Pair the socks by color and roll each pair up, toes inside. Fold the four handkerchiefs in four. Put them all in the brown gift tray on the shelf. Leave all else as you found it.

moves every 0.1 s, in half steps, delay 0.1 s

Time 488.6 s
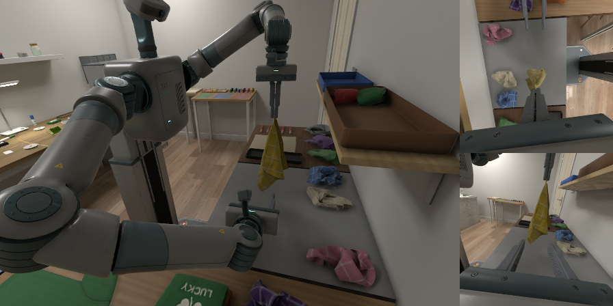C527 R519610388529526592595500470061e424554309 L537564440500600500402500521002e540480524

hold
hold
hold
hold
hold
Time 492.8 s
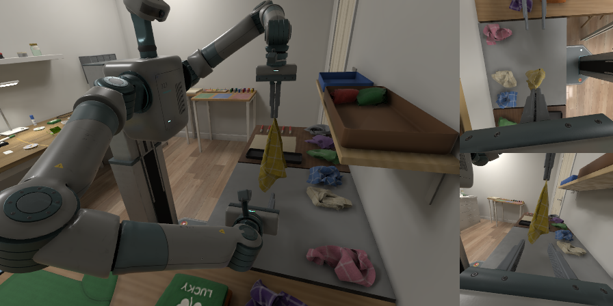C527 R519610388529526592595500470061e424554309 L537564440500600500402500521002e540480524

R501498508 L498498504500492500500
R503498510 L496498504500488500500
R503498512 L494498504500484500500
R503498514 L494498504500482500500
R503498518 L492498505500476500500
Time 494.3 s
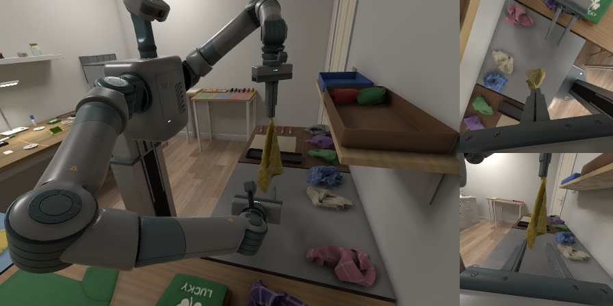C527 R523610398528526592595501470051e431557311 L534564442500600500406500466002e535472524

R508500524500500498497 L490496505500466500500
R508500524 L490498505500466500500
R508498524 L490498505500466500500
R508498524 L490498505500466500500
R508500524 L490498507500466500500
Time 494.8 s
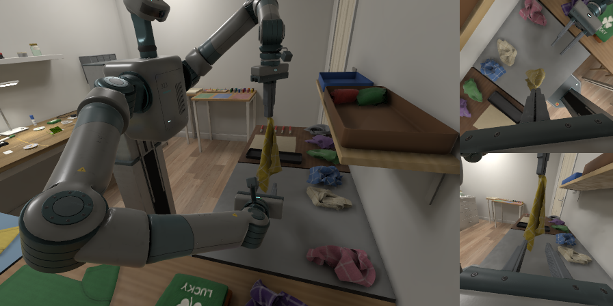C527 R525611402529525592596500470048e433559312 L532564442499600500418500442002e532469523

R508500524 L490498507500466498500
R508500524498500500496 L490498505500466498500
R508498524e520498505 L490496505500466500500
R508498524e522496504 L490498505500466500500
R508500524 L492498507500464500500e485482493
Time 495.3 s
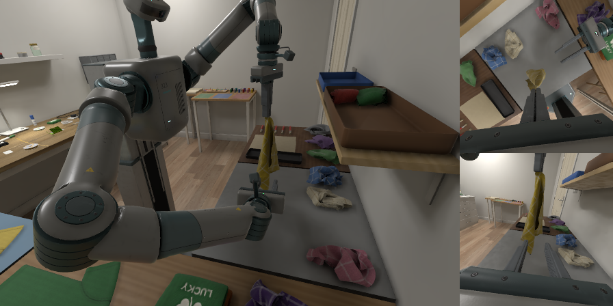C527 R527611407528526592596500471044e437559313 L530564443500600500436500423002e529465522

R508500524 L492498505500466500500e483482491
R506500522 L490496505500466500500
R506498522500500500497 L490498505500470500500
R505498520 L492498505500474500500
R505498518 L494498506500476500500
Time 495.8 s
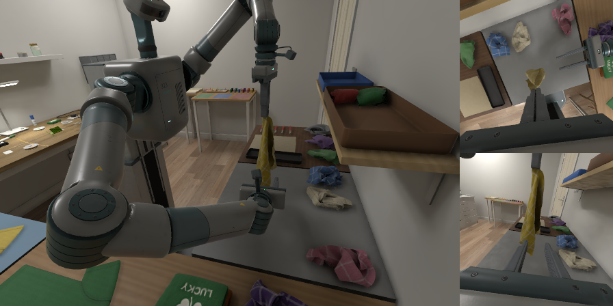C527 R529611412528526592596500471041e440560314 L529564443500600500458500409002e525461521

R505500514 L494498504498480500500
R503500512 L494498504498484500500
L496498502500490500500
R500498506 L498498504500494500500
R500498504 L498498502
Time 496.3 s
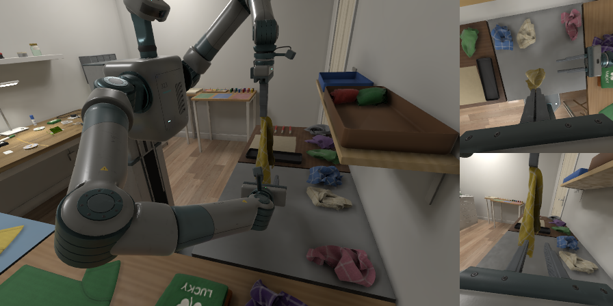C527 R530612414528526592596500471041e442560314 L528564443500600500469500405002e524460521

L498498504500498500500
hold
hold
L498498502
hold
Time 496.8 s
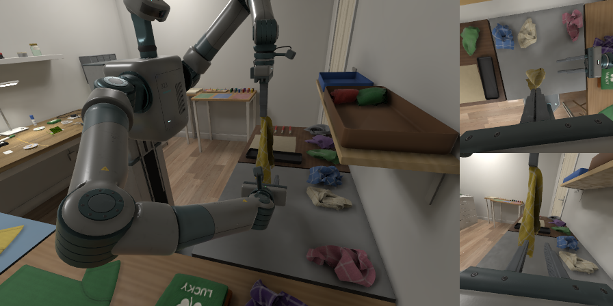C527 R530612414528526592596500471041e442560314 L528564444500600500471500404002e524460521

hold
hold
hold
R503498508500500500497
R505500514500500500496
R512500525500498500500
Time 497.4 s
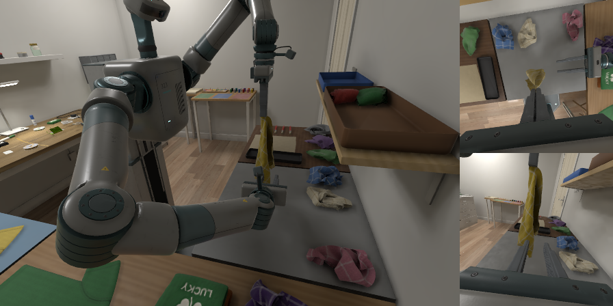C527 R530612415528526592596500471037e443561315 L528564443500600500471500404002e524460521

R516502533500496500500
R521502541
R523502544500496500497
R522504549
R520506549
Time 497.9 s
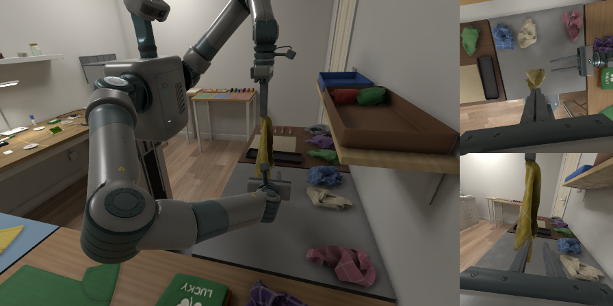C527 R535613423526526593596500473034e451563318 L528564443500600500471500404002e524460521

R516508549
R514510549
R512510551e538512521
R512510551e540510523
R512508549
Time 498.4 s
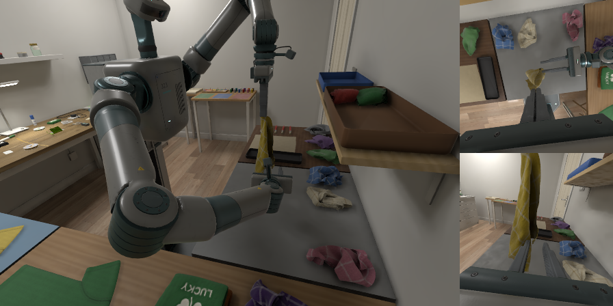C527 R538615434526526593596500473034e458566323 L528564443500600500471500404002e524460521

R509508545
R507508536
R504504524
R503502514
hold
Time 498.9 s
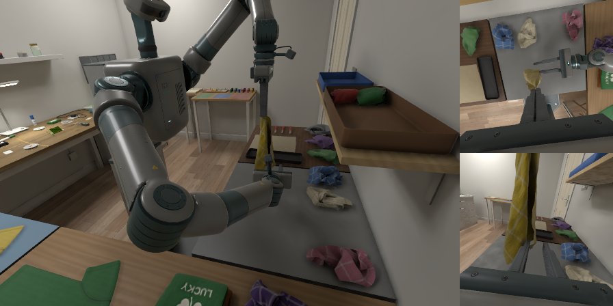C527 R540617441526526593596500473034e463568326 L528564443500600500471500404002e524459520

hold
hold
hold
hold
hold
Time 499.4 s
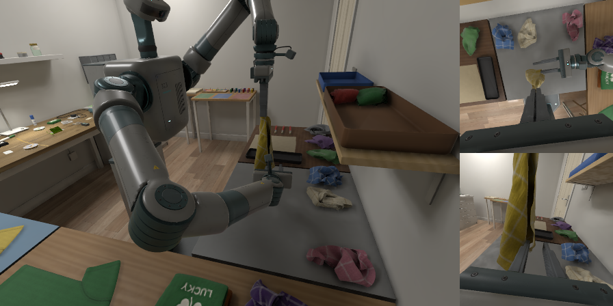C527 R540617441526526593596500473034e463568326 L528564443500600500471500404002e524459520

hold
hold
hold
hold
R498498502
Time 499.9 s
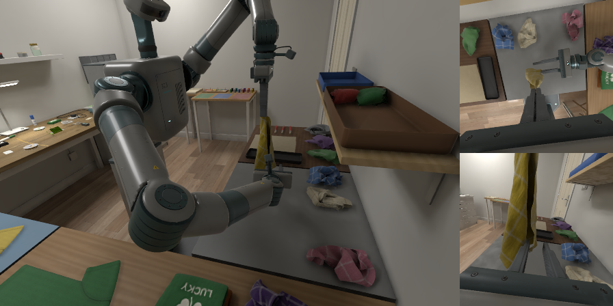C527 R540617441526526593596500473034e463568326 L528564443500600500471500404002e524459520

hold
hold
hold
hold
hold
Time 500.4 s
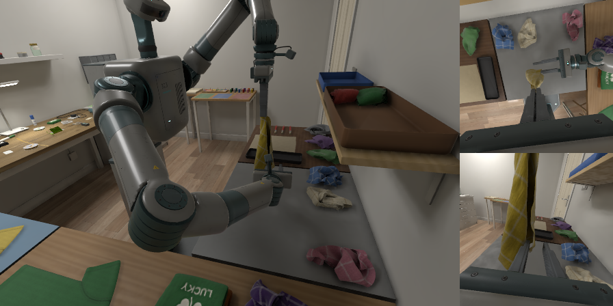C527 R540617441526526593596500473034e463568326 L528564443500600500471500404002e524459521

hold
hold
hold
hold
hold
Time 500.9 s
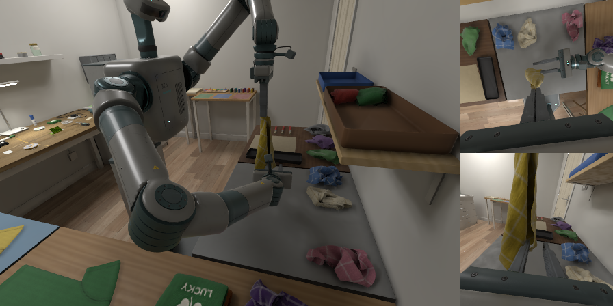C527 R540617441526526593596500473034e463568326 L528564443500600500471500404002e524459521

hold
hold
hold
hold
hold
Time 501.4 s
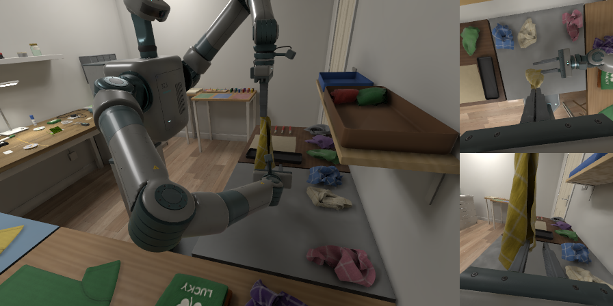C527 R540617441526526593596500473034e463568326 L528564443500600500471500404002e524459521

hold
hold
R496498500500498500491
R494496498500498500479
R490496495
R487494493500500500494
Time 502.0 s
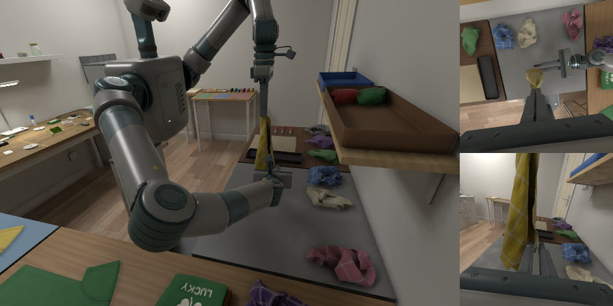C527 R540617440525526593597500474013e462568326 L528564443500600500471500404002e524459521

R489496493
R492496495500500498495
R494496496
hold
hold
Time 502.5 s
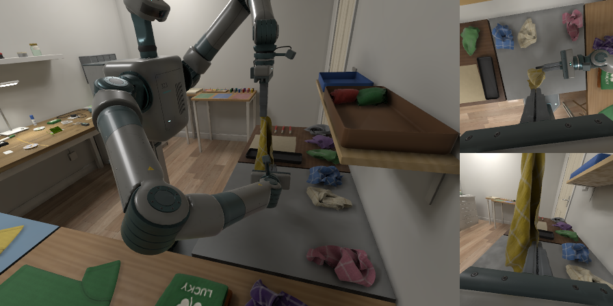C527 R538616439525525593597500474002e460568324 L528564443500600500471500404002e524459521

hold
hold
hold
hold
hold
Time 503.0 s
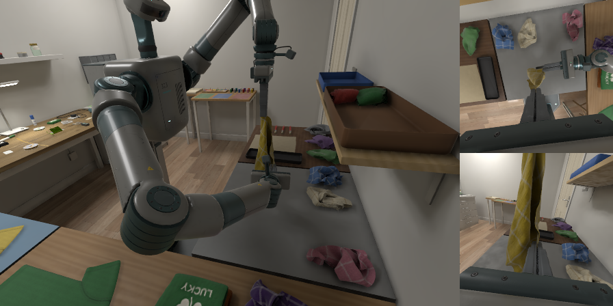C527 R538616439525525593597500474002e460568324 L528564443500600500471500404002e524460521

hold
hold
hold
hold
R498496498496500502500 L500500504
R498492496494500502500 L500502504498502500500
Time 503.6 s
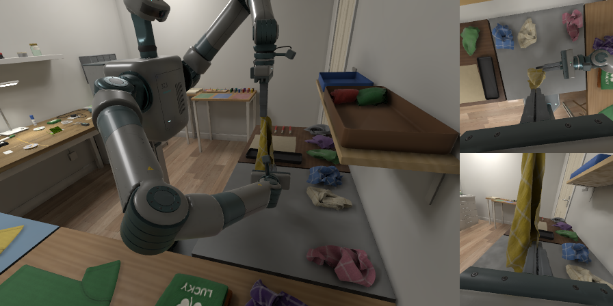C527 R538616438525526593597500474002e460567324 L528564443500600500471500404002e524460521

R497486490488500503500 L504504506496506500500
R495480484484500505500 L507506508494510500500
R494474476478500508500 L511510509492514501500
R492468471474500508500 L513512511492516499500
R492464467471502508500 L515514513490518499500
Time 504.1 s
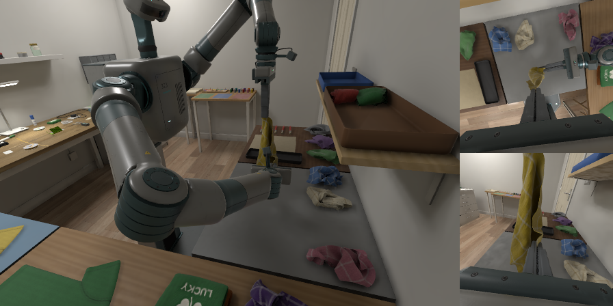C527 R537612434524538589596500474002e463552321 L530566444499600496463496407002e527462525

R491462463469502508500 L517514513490518501500
R491462463469502510500 L515516513490518501500
R493462462469502510500 L517516513490518501500
R493462462469500510500e522360525 L515516513490520501500
R491462463467500508500 L517514511490520501500
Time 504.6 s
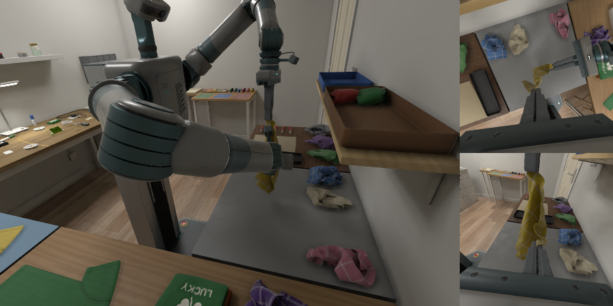C527 R536604425523559578596500472002e466523322 L534569447498599489450489414002e532468532

R491464465467500510500 L517516511490520501500
R491468465467502510500e513384543 L517518511490522499500
R494470466469502510500e511402543 L519520511488522499500
R496474466469502508500e509416541 L519524509488524497500
R496476466469500508500e511426541 L521526507488526497500
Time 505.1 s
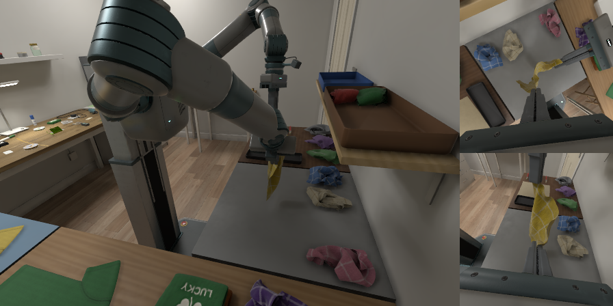C527 R535597417519577561596500470002e468497331 L539574449495598481437483425002e536476540

R496480468469500510500e513436541 L519530507490528495500
R496480468469500510500e513446541 L521530507490528495500
R496482468469500510500e513454537 L521530507488530495500
R496482468469500510500e515460537 L520530505488530495500
R496480468469500510500e515466535 L520530505488530495500
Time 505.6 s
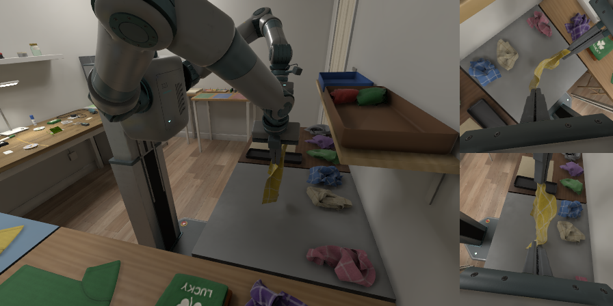C527 R534593409512590541596500471002e470484339 L543581450494596474421479442002e541485547

R496482470469500508500e516474531 L518530505490528495500
R496482470471500508500e516482527 L518528505490526495500
R496484474474500508500e518486525 L516524505490524497500
R496486478478500508500e516492521 L512522503492520497500
R497490484484500505500e513498513 L508514503494514498500
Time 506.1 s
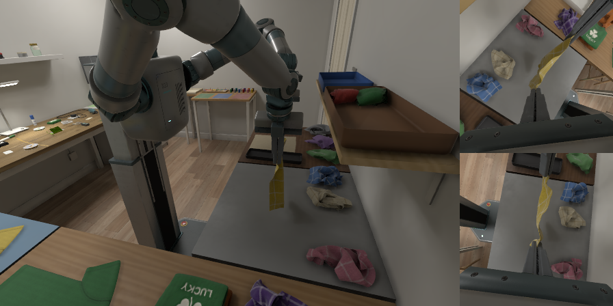C527 R534589403506598521596500471002e472478345 L548587451491594468411478461002e544495552

R497494490488500503500e510506505 L504510502496510498500
hold
hold
hold
hold
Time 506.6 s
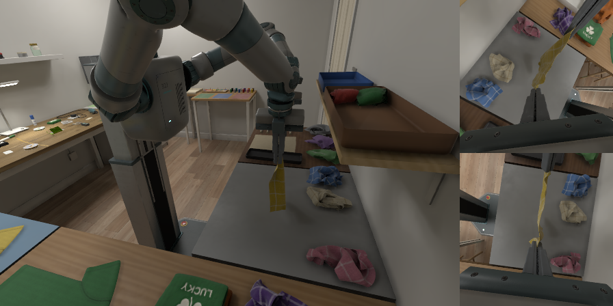C527 R534589402505599516596500471002e473478346 L549589451490594467409478465002e545497553

hold
hold
R496500498
hold
hold
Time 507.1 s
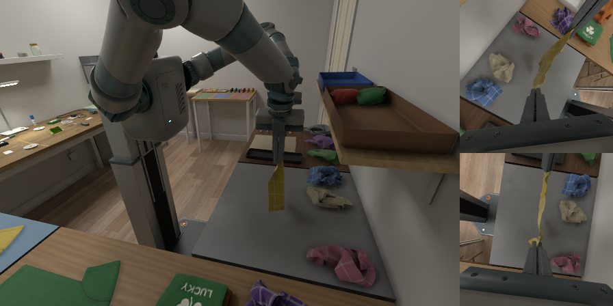C527 R534589402505599516596500471002e473479345 L549589451490594467409478465002e545497553

R498498500
hold
hold
hold
hold
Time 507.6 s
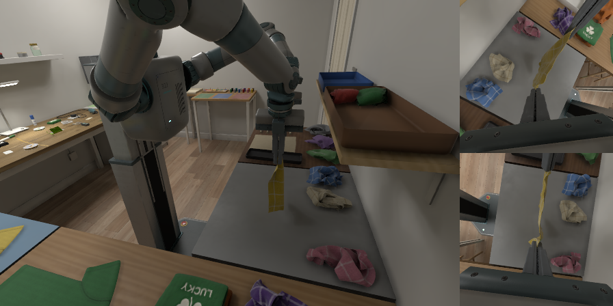C527 R534589401505599516596500471002e473479345 L549589451490594467409478465002e545497553

hold
hold
hold
hold
hold
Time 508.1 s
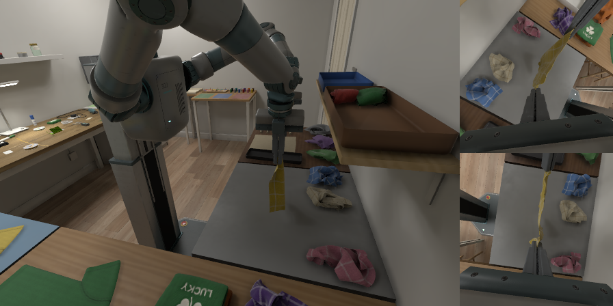C527 R534589401505599516596500471002e473479345 L548589451490594467409478465002e545497553

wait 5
R498504500 L498502500
R496510500e507524487 L498508500
R496524500e513540479 L498518500
R494536500502500500500e514554473 L496528502
R492546503e516562473 L492534503
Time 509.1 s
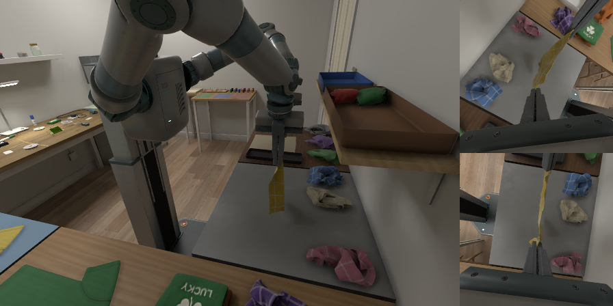C527 R533592401505599516596500471002e474484343 L549591451490594467409478465002e546498552

R488552503e514564471 L488538503
R478546508e510560473 L478534506502500500500
R467538510e504554474 L467530510
R455528513498500500500e498548474 L455524513
R447522516e494544474 L447520516502498500500
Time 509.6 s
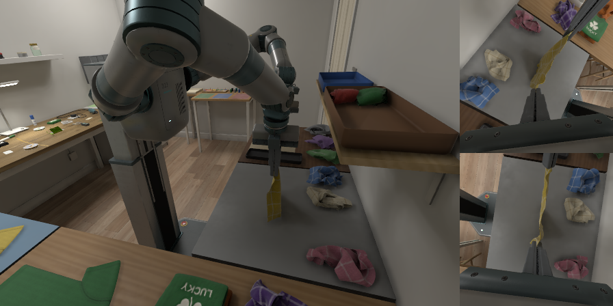C527 R530601402505599517596501471002e475493338 L546598451490594468409478465002e546500551

R441520518496500500500e494540476 L443518518504498500500
R441518518e497532484 L441518520
R443520518496500502500e499530484 L443520518504500500500
R445524516e501538486 L445526518
R451532516e507540489 L451532516504498500500e507516489
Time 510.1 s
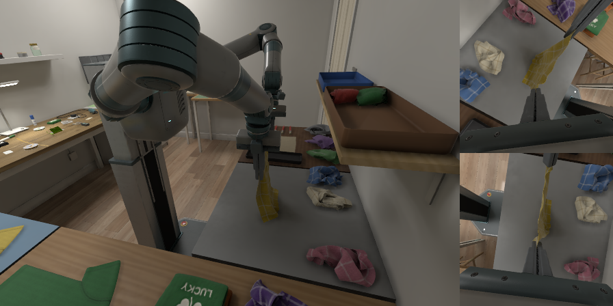C527 R517607406504599514596500471002e474503332 L533603455491595470409480463002e546498550

R455538515498500500500 L455538513e514538495
R459544513 L459544513504498500500e518546493
R459546513498500500500 L459548513e515540485
R461548513498500502500 L461548513502498500500e515536483
R461548513498500502500e516552499 L461548513504498500500
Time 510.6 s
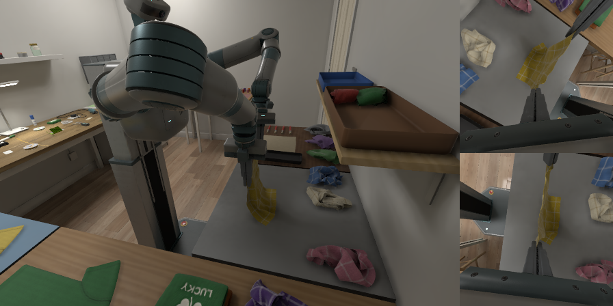C527 R508616409504599512596500471002e476509332 L523613458491596472410481462002e549506547

R461548513e512566493 L461548513
R463548513498500500500e510572493 L463548513504498500500
R465544511e510554497 L465544511
R469540510498500500500 L469538510502498500500
R476528508 L476528508
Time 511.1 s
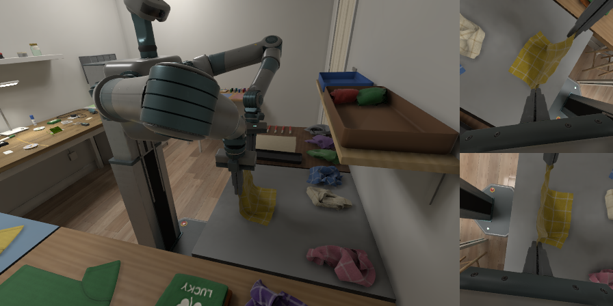C527 R500627411503599511596500471002e479522331 L515624461492596474410482460002e552515543

R484518507 L484520507
R492508505
L494504502502500500500
hold
hold
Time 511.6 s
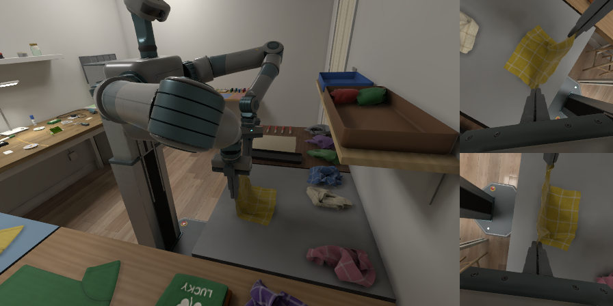C527 R498630412503599511596500471002e480524332 L513627462492597475411482459002e552518542

hold
hold
R500500500 L502498500
R504502498498502500500 L506500498e500514506
R512504493 L515504491500500498500e503526510
R519508489 L525510488e502526506
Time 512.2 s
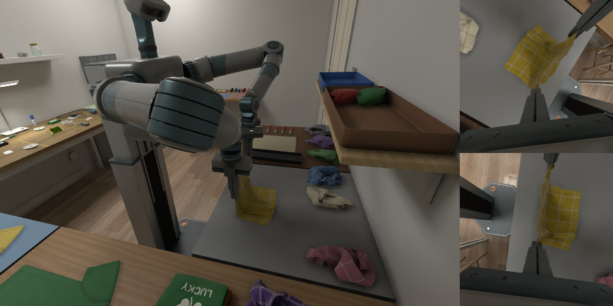C527 R498631412503599510596500470002e480524332 L514627461492597476411482459002e553520543

R525510486500502498500 L535512483502502498500e504512496
R527512484 L539514481e501504482
R529512484 L541514479504502498500e502502476
R531514482498502500500 L543516479e502504478
R531514484 L541516479504500496500
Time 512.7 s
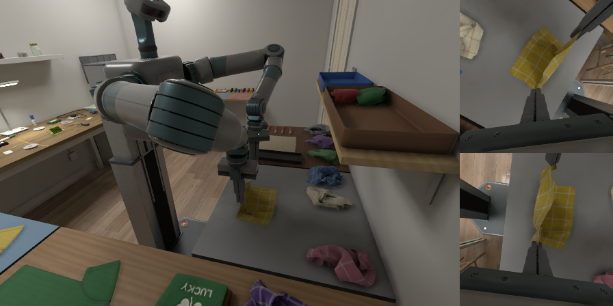C527 R504633408503599510595500469002e479525331 L522631457493597477410484459002e553521540

R529518486498502500500 L541522481504500496500
R527522486e500526498 L537526483504500498500
R527524486498502498500e495538492 L535528483506500498500
R527526486e498540496 L535530483506500498500
R527526486498504500500 L535530483506500498500
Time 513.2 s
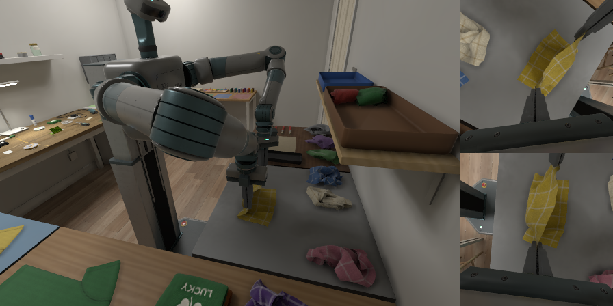C527 R511638405503600509595500468002e479531331 L531636453494598481410487459002e554524534

R525528486 L531534486506500498500
R523528490 L529536488506500496500
R521532490 L525540490506500496500
R518534493500502498500 L521540490506500496500
R516532493 L517538491506500498500
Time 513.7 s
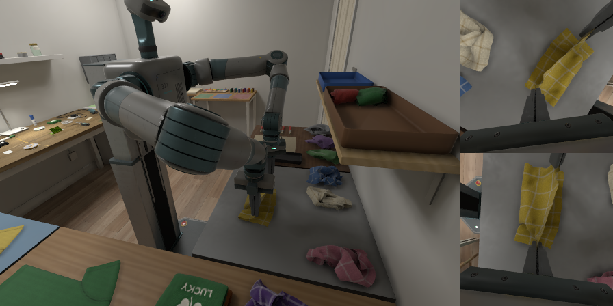C527 R516645402503600508594500467002e481536332 L538644450496599486410491458002e554529527

R512528495500502500500e504516502 L514536493506500498500e501548484
R508520495500502500500 L510526495e499544492
R504514498 L506518500504500498500e500534496
R502506502 L504506500e500514496
Le500508496
